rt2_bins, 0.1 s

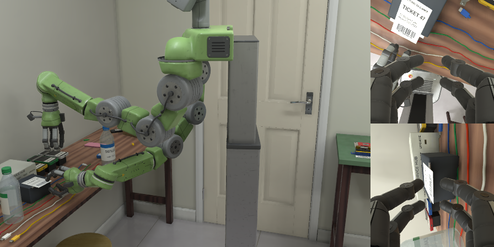R 592 75 78, 91 -32 -26, -24 9 -97, 22, tips 18 -19 146, 18 19 147, -18 19 147, -18 -19 147. L 610 -5 195, 2 -2 -100, 14 -99 3, 24, tips 18 20 146, 18 -20 146, -18 -20 146, -18 20 146. Base. Camera -66 1372 704, 11 -95 -28, -99 -11 -1

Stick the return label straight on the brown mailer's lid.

0 128 128 128 128 128 128 210 128 128 128 128 128 128 128 128 128 128 128 128 129 122 129 129 130 126 207 128 128 128 128 128 128 128 128 128 128 128 128 128 128 128
